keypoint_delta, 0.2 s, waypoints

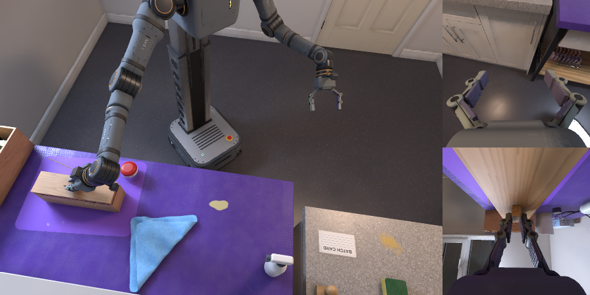R -473 885 368, -72 68 10, -13 0 -99, 15. L 487 945 753, 8 54 -84, -99 -2 -10, 106. Camera 1011, 3 86 51, 100 -3 0

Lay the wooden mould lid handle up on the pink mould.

R500508500498501485502501515 L500500500500500500500500500
